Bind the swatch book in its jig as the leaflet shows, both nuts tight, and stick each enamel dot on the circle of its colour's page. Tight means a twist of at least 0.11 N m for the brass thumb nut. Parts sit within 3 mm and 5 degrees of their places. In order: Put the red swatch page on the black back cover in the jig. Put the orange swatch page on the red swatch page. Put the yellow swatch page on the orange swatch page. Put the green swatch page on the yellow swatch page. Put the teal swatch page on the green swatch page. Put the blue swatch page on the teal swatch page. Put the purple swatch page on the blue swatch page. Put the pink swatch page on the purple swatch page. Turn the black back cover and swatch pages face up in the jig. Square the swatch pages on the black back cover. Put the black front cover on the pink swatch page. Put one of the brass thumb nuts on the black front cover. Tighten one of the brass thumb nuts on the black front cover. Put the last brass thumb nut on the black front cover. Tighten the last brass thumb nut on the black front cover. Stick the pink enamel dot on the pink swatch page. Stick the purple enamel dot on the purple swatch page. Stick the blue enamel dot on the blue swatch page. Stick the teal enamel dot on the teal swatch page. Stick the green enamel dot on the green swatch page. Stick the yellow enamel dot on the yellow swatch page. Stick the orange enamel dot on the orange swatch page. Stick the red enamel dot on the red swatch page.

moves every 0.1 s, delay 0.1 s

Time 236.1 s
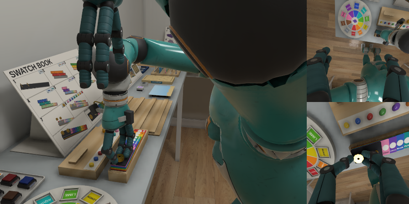C521 R478592389501600500543500591018t500482645i512517646m488517646e483534463 L483523349500600500509500600126t500575645i512426647m488426647e515500292

R500500501500525500500t500511495m500492497
R500500501500547500500i500494498e501495499
R500500501500556500500t500513495i500493498m500491497
R500500501500558500500t500514494i500492497m500490496e502491502
R500500501500558500500m500489496
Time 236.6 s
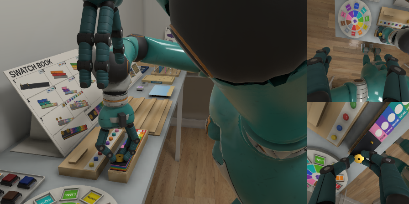C521 R478592389500600500586500551015t500484644i512515645m488516646e484532464 L483523349500600500509500600126t500575645i512426647m488426647e515500292

R500500501500558500500t500515494i500490497m500488496
R500500501500559500500e502491499
R501500501500559500500
R501500500500558500500e503489501
R501500500500558500500t500513495i500491497
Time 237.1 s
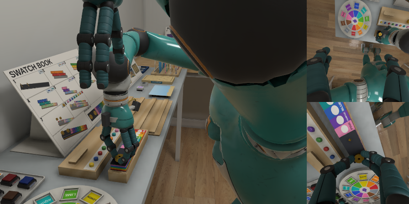C521 R478592390501600500578499437014t500484644i512515645m488516646e485528464 L483523349501600500509500600126t500575645i512426647m488426647e515500292

R501500500500558500500
R500500500500558500500t500512495i500492497m500490496e503489497
R500500500500558500500i500493498m500490497
R501500499500558500500t500511496m500491497
R501500499500558500500e504488497
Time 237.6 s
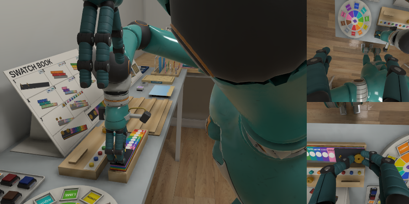C521 R479592390501600500478500403014t500484645i512515646m488516646e486522463 L483523349500600500509500600126t500575645i512426647m488426647e515500292

R500500499500558500500
R500500499500559500500t500510496i500494498e505487496
R500500499500558500500m500492497
R500500499500558500500t500509496e506486495
R500500500500558500500i500495498
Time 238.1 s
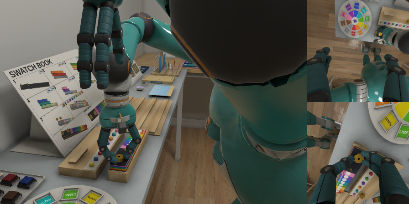C521 R479592389501600500403501477014t500484645i512515646m488516646e489516461 L483523349501600500509500600126t500575645i512426647m488426647e515500292

R500500500500558500500
R500500499500558500500e507486493
R500500500500558500500
R499500500500558500500t500511496i500493498m500491497e509484492
R499500500500558500500t500512496i500492498
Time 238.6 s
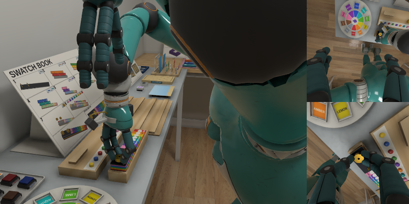C521 R479592389501600500436501577015t500484645i512515645m488516646e493508458 L483523349500600500509500600126t500575645i512426647m488426647e515500292

R499500500500554501500m500490497
R500500500500534500500
R500500500500512500500t500511496i500493498m500491497
Rt500509496i500494497m500492497
Rt500508497i500495498m500494498
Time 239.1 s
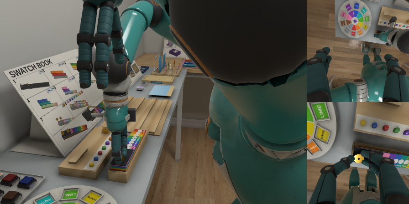C521 R478592389500600500495500600014t500484645i512515646m488516646e496503455 L483523349500600500509500600126t500575645i512426647m488426647e515500292

Rt500506498i500497499m500495499
Rt500502500i500499500m500498500
Rt500499500i500501500m500501500
Rt500498500i500502500m500502500
Rt500497500i500503500m500503500
Rt500497500i500503500m500503500
Ri500503500
hold
R500499500500496500500t500499500i500502500
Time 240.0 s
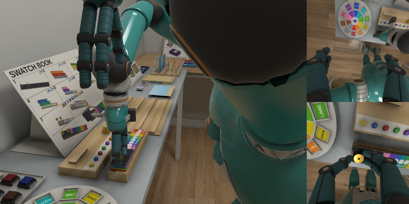C521 R478592389500600500494500600023t500479645i512519646m488520647e496503455 L483523349500600500509500600126t500575645i512426647m488426647e515500292

R501499500500475500500t500499500m500501500e497504504
R501498500500454500500t500499500
R501499501500445500500t500499500e492513509
R500500501500442500500
R500500501500441500500e492515507
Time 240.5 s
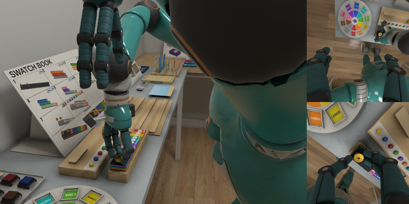C521 R479592389500600500432500573026t500478646i512521646m488521647e493506457 L483523349501600500509500600126t500575645i512426647m488426647e515500292

R500500501500441500500
R501500501500442500500e494512505
R501500501501443500500i500501501
R500500501501442500500
R499501501500441500500e494515505
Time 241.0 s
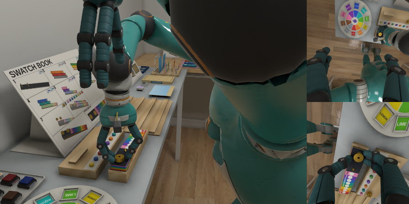C521 R479591389500600500405500470026t500478646i512521647m488521647e489514461 L483523349500600500509500600126t500575645i512426647m488426647e515500292

R499500501500442500500
R500500501500442500500e496511502
R500500500500442500500
R499500500500443500500e497509502
R499500500501442500500
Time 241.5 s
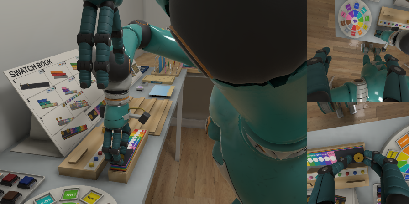C521 R479592390500600499484499401027t500478646i512522647m488521647e487521463 L483523349500600500509500600126t500575645i512426647m488426647e515500292

R499500500501442500500
R499501500500441500500e497510500
R499500500500441500500
R500500500500442500500
R500501499500442500500e498508499
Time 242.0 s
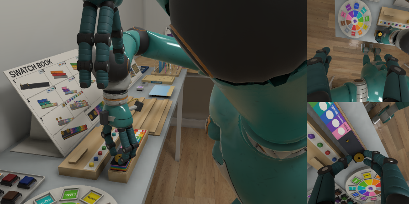C521 R478591390500600500582499442027t500478646i512522647m488521647e485527464 L483523349500600500509500600126t500575645i512426647m488426647e515500292

R499500499500442500500
R500499499500442500500
R500500499500442500500e499505500
R500501499500442500500
R500501499500441501500
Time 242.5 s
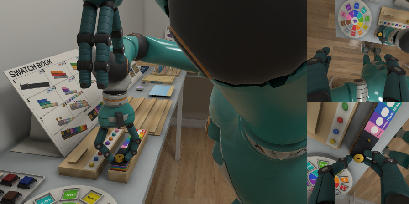C521 R478592389501600500588499548027t500478646i512522647m488521647e484532464 L483523349500600500509500600126t500575645i512426647m488426647e515500292

R500501500500446501500t500504500i500495500m500496500e499506500
R500501500500467500500t500505500i500494500m500495500
R500500499500488500500t500505500m500495500
Rt500506498i500495498m500495499
R500500500t500509496i500493497m500492497
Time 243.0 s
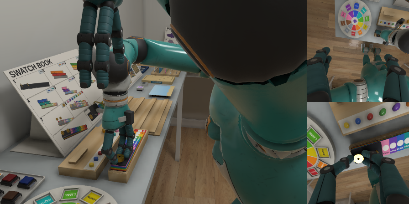C521 R478592389500600500542500591018t500482646i512517647m488518647e483534463 L483523349500600500509500600126t500575645i512426647m488426647e515500292

Rt500504498i500497498m500496498
R500500500500504500500i500498499m500495498
R500500500500525500500t500505498i500497499m500495498
R500500501500547500500t500508497i500496499m500493498
R500500501500556500500e501493500
R500500501500558500500t500510496i500495498m500492497
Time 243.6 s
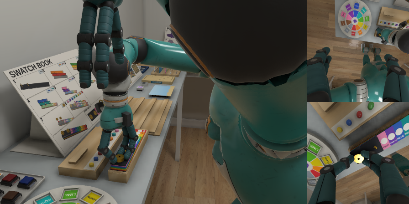C521 R478592389500600500564500576015t500483645i512515646m488517646e483534464 L483523349500600500509500600126t500575645i512426647m488426647e515500292

R500500501500558500500t500511496i500493498m500491497e502491500
R500500501500559500500i500492497m500490496
R500500501500558500500e502491500
R501500501500559500500t500511496m500489497
R501500500500558500500i500493498m500490497
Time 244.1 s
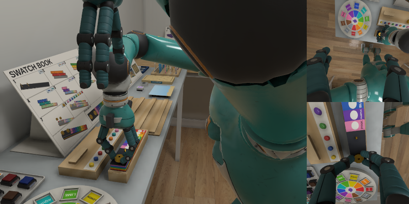C521 R478592390500600500594500466014t500484644i512514645m488516646e484529464 L483523349500600500509500600126t500575645i512426647m488426647e515500292

R501500500500558500500e503489500
R501500500500558500500
R501500500500558500500t500510496i500494498m500491497
R501500500500558500500t500509497m500492497e503490499
R501500500500558500500i500495498
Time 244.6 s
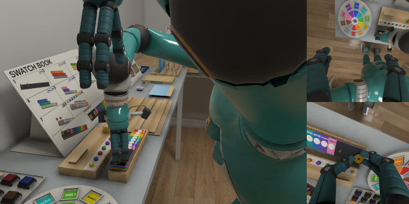C521 R479592390501600500511500401014t500484645i512514646m488516646e486524463 L483523349500600500509500600126t500575645i512426647m488426647e515500292

R500500499500558501500t500508497e504488498
R500500499500559500500
R500500499499558500500t500507497i500496499m500493498e504489497
R500500499500558500500
R500500499500558500500e506485495
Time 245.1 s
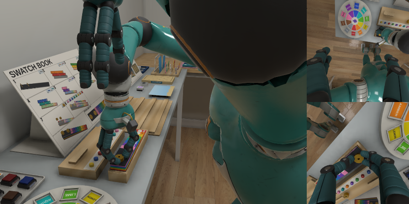C521 R479592389501600500416500446014t500484645i512514646m488516646e488518462 L483523349501600500509500600126t500575645i512426647m488426647e515500292

R500500499500559500500
R500500500500559500500
R500500500500558500500e507486495
R500500500500558500500
R500500500500558500500e508485493
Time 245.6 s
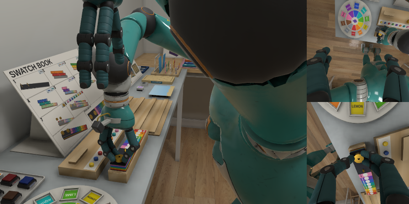C521 R479592389501600500415501552015t500484645i512514646m488517646e491511459 L483523349501600500509500600126t500575645i512426647m488426647e515500292

R499500500500558500500
R499500500500554500500
R500500500500534500500e506490494
hold
Rt500506498m500494498
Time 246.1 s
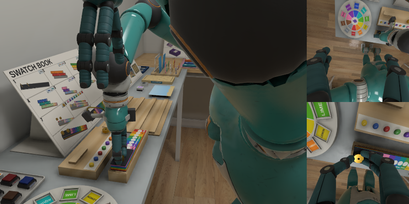C521 R478592389501600500493500600014t500484645i512514646m488516646e495504455 L483523349500600500509500600126t500575645i512426647m488426647e515500292

Rt500505498i500498499m500495498
Rt500503499m500496499
Rt500501500i500499500m500499500
Rt500499500i500501500m500501500
Rt500498500i500502500m500502500
Rt500497500i500503500m500503500
Rt500497500i500503500m500503500
Rt500498500m500502500
hold
R500500500500497501500t500499500i500502500
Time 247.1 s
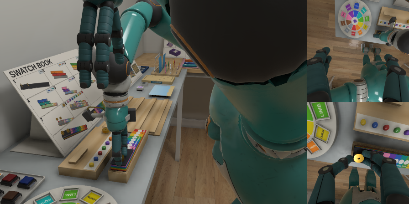C521 R479592389501600500494500600023t500479645i512518646m488521647e495503455 L483523349500600500509500600126t500575645i512426647m488426647e516500292

R500499500500476501500t500499500i500503500
R500498500500454500500t500499500m500501500
R501499500500444499500t500499500e492514508
R501499500500443500500
R500500501500442500500
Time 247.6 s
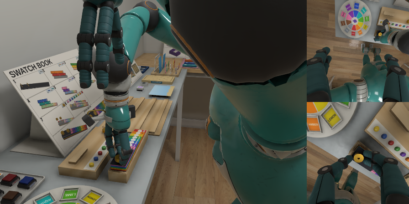C521 R479592389501600500440501580026t500478645i512521646m488521647e493508458 L483523349500600500509500600126t500575645i512426647m488426647e515500292

R500500501500442500500e493514506
R500500501500443500500
R501500501500443500500e495511504
R500501501500443500500
R500500501500442500500
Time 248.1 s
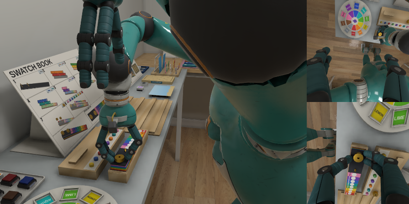C521 R479592389501600500401501484026t500478645i512521646m488522647e489515461 L483523349500600500509500600126t500575645i512426647m488426647e515500292

R500500501501443500500e496511503
R500500501501442500500
R499500500500443500500e496512502
R499501500500442500500
R499500501500443500500e497510502
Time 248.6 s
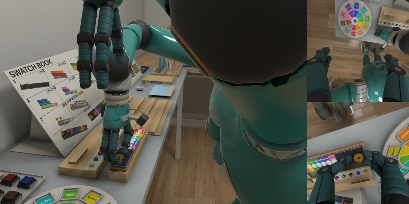C521 R479592390501600500470500405027t500478645i512521646m488522647e486522463 L483523349500600500509500600126t500575645i512426647m488426647e515500292

R499500500500443500500
R499500500500442500500e498507500
R500501500500443500500
R499500499500443500500
R499500499501442500500e498508498
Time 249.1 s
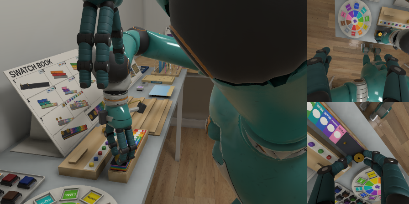C521 R478592390500600499571499430027t500478645i512521646m488522647e485528464 L483523349500600500509500600126t500575645i512426647m488426647e515500292

R500500500501442500500
R500500499500443500500e499505501
R500500499500442500500
R500500499500443500500
R500501499500443500500e498506500
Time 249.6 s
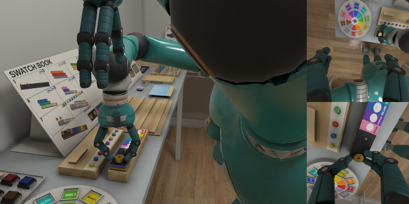C521 R478592389500600500595500532027t500478645i512521646m488522647e484532463 L483523349500600500509500600126t500575645i512426647m488426647e516500292

R500502499500447500500t500503500i500497500m500496500
R500501500500466500500t500504500i500496500m500495500
Rm500495500
Rt500504500i500496500m500495500
Rt500504501i500496501m500499500
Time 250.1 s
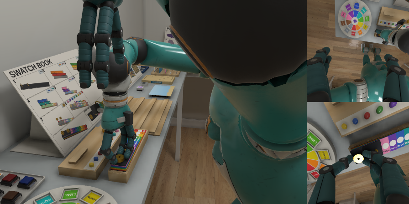C521 R478592389501600500549500587020t500481645i512518646m488518647e483535463 L483523349500600500509500600126t500575645i512426647m488426647e515500292

R500500500500500500500t500499500i500496500
Ri500495500m500500499
Rt500506498i500497499m500495498
Rt500517494i500490496m500488496
Rt500522491i500487494m500484494
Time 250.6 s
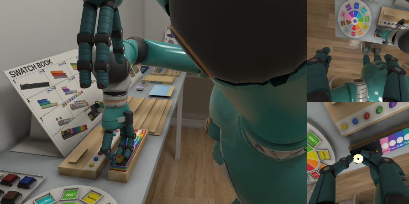C521 R478592389500600500549500587018t500481645i512514647m488517647e483535463 L483523349500600500509500600126t500575645i512426647m488426647e515500292

R500500500500504500500
R500501500500521500500i500487494m500484494
R500501500500539500500e500494500
R500501501500547500500t500520491i500487495m500483494
R500501501500549500500t500522490i500485494m500481493
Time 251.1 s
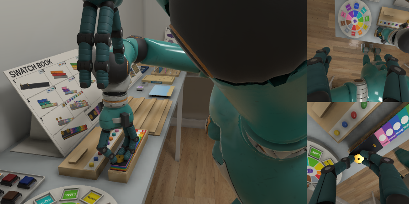C521 R478592389501600500574500567014t500484645i512513646m488517646e484534463 L483523349500600500509500600126t500575645i512426647m488426647e515500292

R500501501500550500500t500523489i500483493m500480492e501495500
R500501500500550500500t500525487i500482492m500478491
R500501500500550500500e502492501
R500501500500549500500
R500501500500550500500
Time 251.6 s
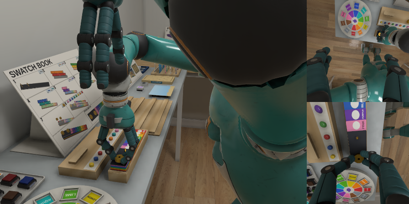C521 R478592390501600500596499470013t500485645i512513646m488516646e484530464 L483523349501600500509500600126t500575645i512426647m488426647e515500292

R500501500500549501500
R501501500500549501500e502491500
R500501500500546500500
R500501500500529500500
hold
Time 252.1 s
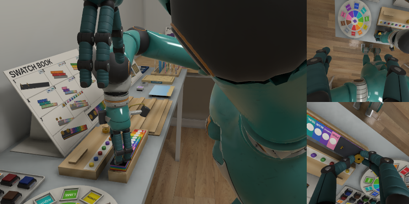C521 R479592390500600500538500408013t500485645i512513646m488516646e485527464 L483523349500600500509500600126t500575645i512426647m488426647e516500292

hold
hold
R500501500500524500500e502493499
R500501500500549500500
R500501500500558500500
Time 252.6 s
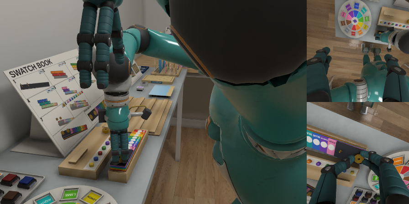C521 R479592390500600500510500401013t500485645i512513646m488516646e485525464 L483523349500600500509500600126t500575645i512426647m488426647e515500292

R500501500500555500500e503490498
R500501500500534500500
R500501501500511500500
hold
hold
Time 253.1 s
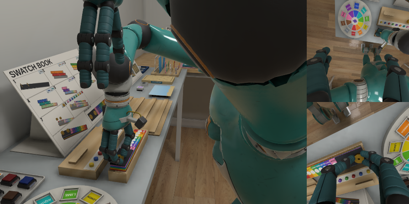C521 R479592389500600500449500414013t500485645i512513646m488516646e487521463 L483523349500600500509500600126t500575645i512426647m488426647e515500292

R500501500500525500500
R500501500500549500500e503491497
R500501500500557499500
R500501500500554499500e505487496
R500501500500535500500
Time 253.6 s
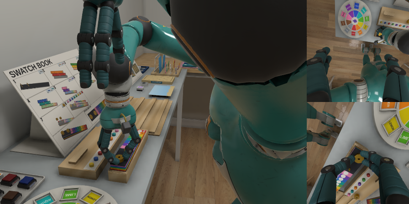C521 R479593389501600499406500466012t500485645i512513646m488516646e488519462 L483523349500600500509500600126t500575645i512426647m488426647e515500292

hold
hold
hold
R500500500500525500500
R499500500500546500500
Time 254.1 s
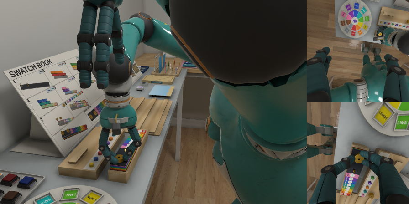C521 R479593389500600500401500490012t500485645i512513646m488516646e489516461 L483523349500600500509500600126t500575645i512426647m488426647e515500292

R499500500500534500500
hold
Rt500523489m500478490
hold
R500500501500503500500
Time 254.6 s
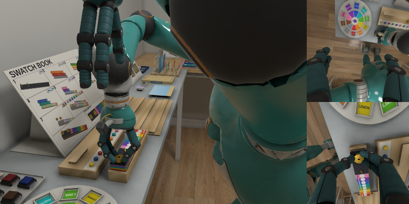C521 R479593389500600500404500529012t500485645i512512646m488516646e490514460 L483523349500600500509500600126t500575645i512426647m488426647e515500292

R500500501500516500500
R500500501500527499500e504491497
R500500501500520499500
R501500501500508500500
hold
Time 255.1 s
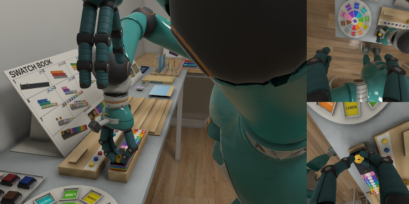C521 R479593389501600500416501554012t500485645i512512645m488516646e491512459 L483523348500600500509500600126t500575645i512426647m488426647e515500292

Rt500524488i500485493
Rt500518492i500488495m500483493
Rt500506498i500496499m500494498
Rt500499500i500501500m500501500
Rt500498500i500502500m500502500
Rt500497500i500503500m500503500
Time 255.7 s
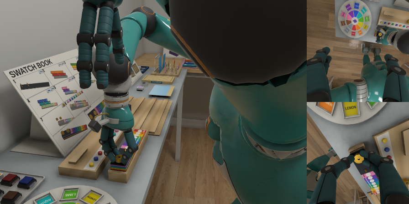C521 R479593389500600500416501554014t500483645i512513646m488517646e491511459 L483523349500600500509500600126t500575645i512426647m488426647e515500292

Rt500497500i500504500m500504500
Rt500494500i500509500m500505500
R500500500i500510500m500503500
Rt500497500m500502500
Ri500502501
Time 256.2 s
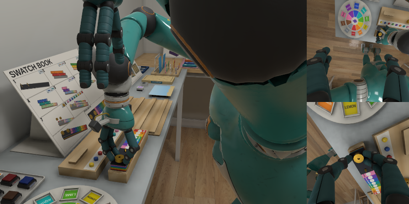C521 R479593389501600500416501555027t500477645i512521646m488522646e491511459 L483523349500600500509500600126t500575645i512426647m488426647e515500292

hold
hold
R500496500t500499500m500501500
R500492500
R500489501i500501500m500501500
R499488504
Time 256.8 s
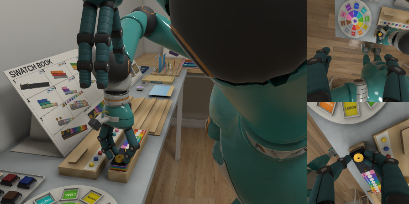C521 R479591389500600500416501555031t500476645i512523647m488523646e491511460 L483523349500600500509500600126t500575645i512426647m488426647e515500292

R495492514
R491498526500497500500
R488501536500481500500
R486502540500463500500e501509537
R486503541501456500500
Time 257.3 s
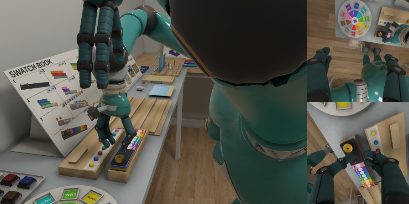C521 R475588399500600499410500544032t500475645i512524647m488524646e491511470 L483523349500600500509500600126t500575645i512426647m488426647e515500292

R486503540501455500500
R486503540500454500500
R486503541500454500500e508512535
R486502540501454500500e509510530
R487502539501455500500e510511529
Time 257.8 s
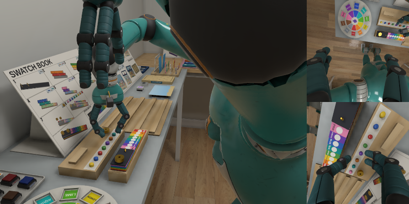C521 R466589422500600499408500460032t500475645i512524647m488524646e493518491 L483523349500600500509500600126t500575645i512426647m488426647e515500292

R488502535500455500500e510509525
R490502530500454500500
R493504521501454500500
R495506512501458500500
R497504505500474500500
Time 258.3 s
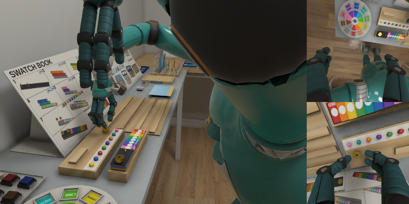C521 R460591439501600499471500404032t500475645i512524647m488524646e497524503 L483523349500600500509500600126t500575645i512426647m488426647e515500292

R499501501500491501500
hold
hold
R500508500
R500515500e499503500
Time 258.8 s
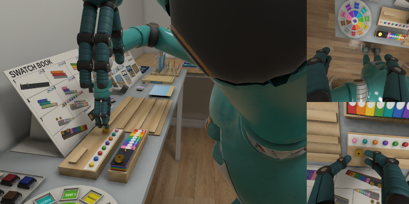C521 R459592440500600500495500400032t500475645i512524647m488524646e497526504 L483523349500600500509500600126t500575645i512426647m488426647e515500292

R501515500
R500511499
R500507499
hold
hold
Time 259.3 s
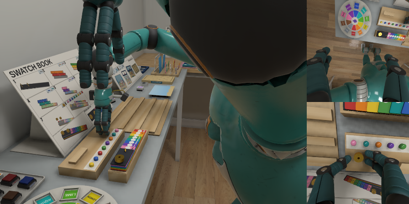C521 R460598440500600500495500400032t500475645i512524647m488524646e497528504 L483523349500600500509500600126t500575645i512426647m488426647e515500292

Rt500504500i500495500m500496500
Rt500505500i500494500m500495500
Rt500505500
Rt500505500i500494500m500495500
Rt500502500i500498500m500499500
Rt500508497i500493497m500494498
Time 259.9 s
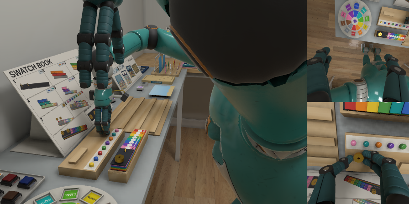C521 R460598440500600500495500400021t500481645i512518647m488519646e497528504 L483523349500600500509500600126t500575645i512426647m488426647e515500292

Rt500514494i500489495m500489496
Rt500514494i500489496m500489496
Rt500513495
R500497500t500514494i500489496m500489496
R500493500m500488496
